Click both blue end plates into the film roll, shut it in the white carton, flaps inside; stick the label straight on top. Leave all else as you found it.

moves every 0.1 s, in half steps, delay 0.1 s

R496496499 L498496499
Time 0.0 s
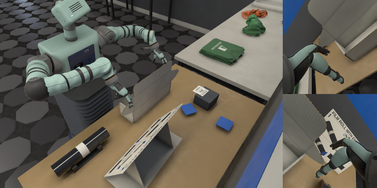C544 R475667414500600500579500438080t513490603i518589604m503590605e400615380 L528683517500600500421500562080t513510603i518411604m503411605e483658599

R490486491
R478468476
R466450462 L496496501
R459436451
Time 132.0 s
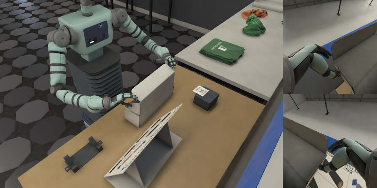C544 R488673419588548502548413490055t512505604i518573605m503573605e374680451 L543673487516548413480587544055t512495604i518427606m504427605e511679604

R524496522503504516500t500499500i500502500m500502500 L484496476515496507500t502501501i500499500m500498500e589384498
R516504516509506518500 L492506487515492511500e560408489
R505512510512508514500t501498500 L495516496512490514500t502501500e531448489
R493514510504504499500 L490516505498496506500
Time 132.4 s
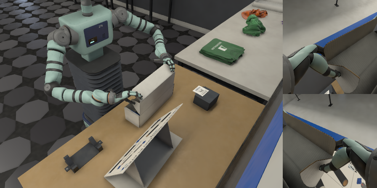C544 R492675423582558501557420482057t512504604i518575605m503575605e372668441 L542675484516557420470580551058t512496605i518425606m504425605e524660604

R484514512496498486500e510586570 L484514512487504494500m500501500
R487508508495498488500e512574562 L489510509t501492500i500507500m500504500
R493504502499500496500i500498500m500499500e508530528 L497506503t501483499i500513500m500508499
Re506508508 L501504498500500500500t502478498i499516499m500510499
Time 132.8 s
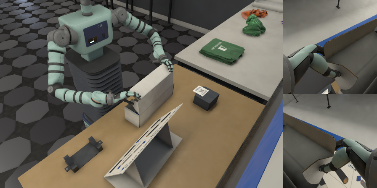C544 R490676424585552501551416484060t512503604i518577605m503576605e372680451 L540676485516552416473584547054t512491605i518425605m504425605e519668605

Rt502500501i500497501 Lt501487499i499512500m500508499
Rm500498501 Lt501496500m500508500
Rt501501501 Lt500504500i500507500m500506500
R502500501t500505500i499496500m500498500 Lt500506500i500506500m500505500
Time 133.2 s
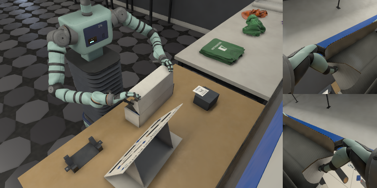C544 R489676424586552501551416484060t513503605i518576606m503576606e373680451 L540676485516551416473584546041t513481604i518428605m504427605e518668605

Rt500514499i499491499m500495499 L500504500499506504500t500508500i500503500m500503500
Rt501524497i499484499m500492499 L501502498496512507500t500511501i500499500m499500500
Rt502525496i499483499m500491499 L497500495496514507500t501512500i500497500m500497500
Rt501514498m500491499 L502504501498514508500t501510500i500496500
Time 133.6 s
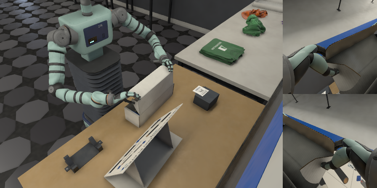C544 R490676424586551501551415484038t513521603i518571605m504573605e373680451 L539676485508550414474585546053t511492605i518427605m503426605e512678603

Rt501503499i500488499 L507506504500512508500t502507500m500497500
Rt500494501i500492499m500495500 L503504503498512508500t501505500i500499500m500499500
Rt500492501i500494499m500496500 L500500500496508505500
Rt500491501i500496500m500497500 Lt501502500
